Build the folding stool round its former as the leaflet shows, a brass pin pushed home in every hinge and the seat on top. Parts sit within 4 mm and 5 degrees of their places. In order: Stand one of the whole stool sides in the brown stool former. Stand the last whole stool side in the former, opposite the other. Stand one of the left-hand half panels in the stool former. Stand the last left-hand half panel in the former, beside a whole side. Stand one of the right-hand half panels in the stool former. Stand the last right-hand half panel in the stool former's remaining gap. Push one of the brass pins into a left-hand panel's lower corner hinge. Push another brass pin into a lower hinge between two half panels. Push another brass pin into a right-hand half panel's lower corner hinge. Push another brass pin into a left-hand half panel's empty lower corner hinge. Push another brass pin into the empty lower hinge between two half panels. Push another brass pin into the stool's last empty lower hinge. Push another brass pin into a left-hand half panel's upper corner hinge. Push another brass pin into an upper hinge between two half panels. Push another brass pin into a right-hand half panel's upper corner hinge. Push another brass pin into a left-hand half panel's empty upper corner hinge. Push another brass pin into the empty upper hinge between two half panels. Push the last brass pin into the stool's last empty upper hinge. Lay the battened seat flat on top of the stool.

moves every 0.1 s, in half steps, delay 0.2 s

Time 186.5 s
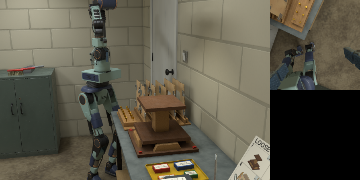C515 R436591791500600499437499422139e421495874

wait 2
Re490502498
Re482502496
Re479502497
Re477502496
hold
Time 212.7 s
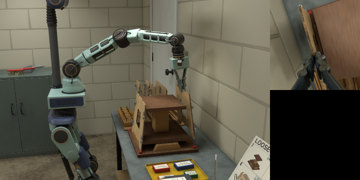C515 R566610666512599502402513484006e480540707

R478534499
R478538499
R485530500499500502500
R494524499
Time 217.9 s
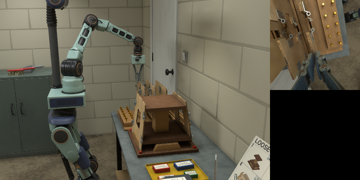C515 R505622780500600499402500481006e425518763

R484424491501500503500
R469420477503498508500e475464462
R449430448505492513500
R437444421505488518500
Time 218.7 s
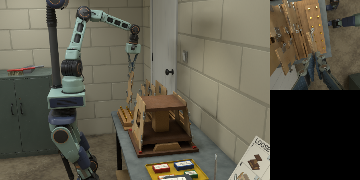C515 R492599764490599502404491473006e417504744

R497502367495486506500e508490464
R498504368494486504500e509494471
R498504368494484504500e512496473
R498504368494484504500
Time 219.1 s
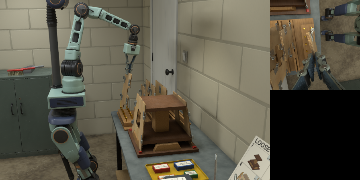C515 R488598732483599498409484461006e417499730

R497502367494484504500
R496500369497484503500
R493498370497484503500
R494498368495482502500
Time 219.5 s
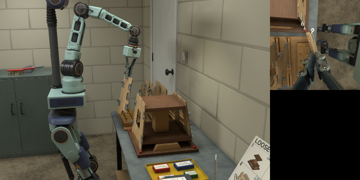C515 R487599704481598492415480451006e421498724

R498500368495480502500
R502502369495480502500e547514497
R508504370493480501500e554518496
R516504369491476500500e561520486
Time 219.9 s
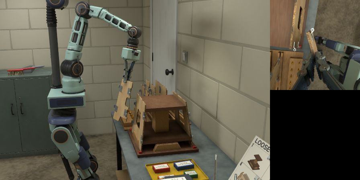C515 R486599675481597488423478440006e428499721

R522508369492474499500e565522477
R531512373494472499500
R541514376494464499500
R555518382496458498500
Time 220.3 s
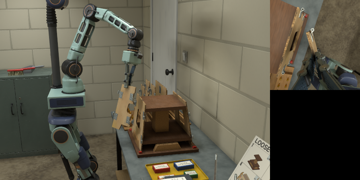C515 R489600651482597482433475430006e438503717

R573522397503446497500
R592526419507432499500
R603532457512424497500
R606538493517424497500
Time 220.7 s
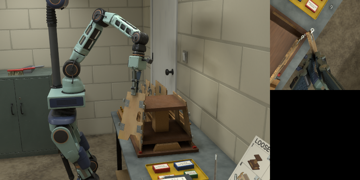C515 R500605626489597478458476412006e453510704

R585546512513440495500
R556548517509460495500
R527530512504480495500
R510508507
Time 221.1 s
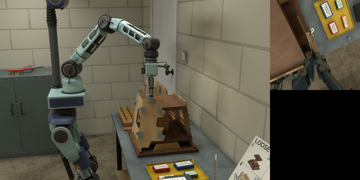C515 R520613621499599487507487401006e461519691

hold
hold
hold
hold
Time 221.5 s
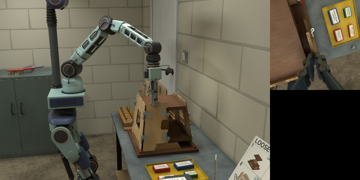C515 R524617622502599489516488402006e462520690

R499508522499498502500
R497516540e502494529
R499520532499498502500
R500520511
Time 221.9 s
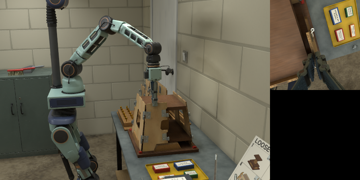C515 R523619627502599488517488402006e462519693

R498514499
hold
hold
hold
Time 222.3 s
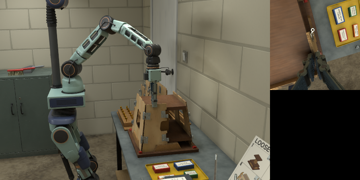C515 R523621628502599488517488402006e463520694

R500510500500500500518
hold
hold
R500500500
hold
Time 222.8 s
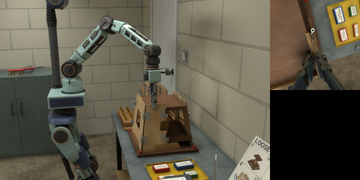C515 R523622628502599488517488402016e463520694

hold
R501486503
R499460508
R498446528501494503500
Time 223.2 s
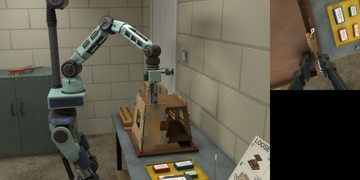C515 R523621628502599488517488402024e463519694

R499454561502484505500
R504474592504474506500
R504490616503466508500
R501498623505462509503
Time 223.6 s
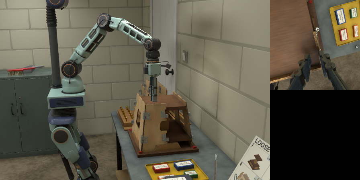C515 R523613635501599489523489403025e459515697

R501500628505462509503
R502500626506464507500
R501498628506464507500
R501496628506462507500e483492538
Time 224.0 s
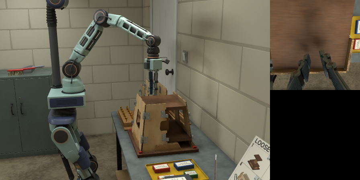C515 R524611661498600491548493413027e452510706

R501496628506462505500
R501498628505462504500
R499498624505464504500
R499498624505464504503
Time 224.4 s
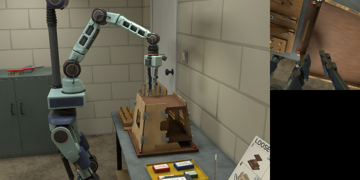C515 R524610692496600494574499432028e447507716

R498500626505462502500
R498500626504462500500
R498500626504462500500
R497502628504464500500
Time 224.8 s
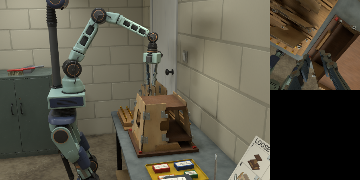C515 R524610716495600495588502453031e446507721

R497502628504464500500e503512541
R496498625504464500500
R493498626504462500500
R496500625505462498500
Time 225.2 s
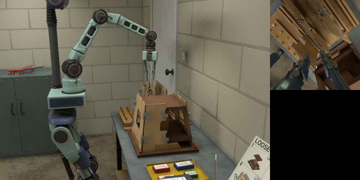C515 R524610744497600496598502479031e445509728

R496502625503464497500
R494508609503468497500
R494522581503476497500
R498524543503488497500
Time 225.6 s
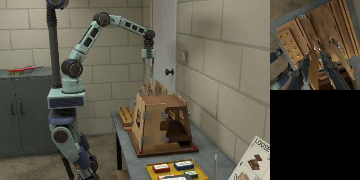C515 R522610772498600497600502507031e448513737

R501512518
hold
hold
hold
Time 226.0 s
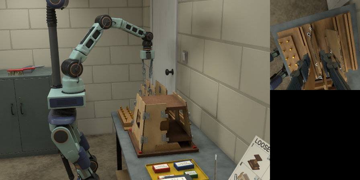C515 R522614784500600499598500518030e450517742

R500518500
R500534500
R500542500
R502536501500500500470
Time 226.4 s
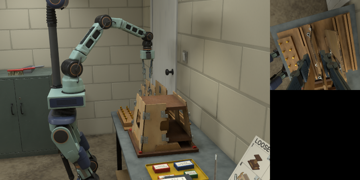C515 R522616784500600499598500518030e450517742

R500522500
hold
hold
hold
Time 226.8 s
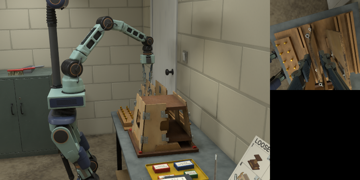C515 R522622784500600499598500518020e452519743

hold
R501494498
R501470498
R498442499503502499500
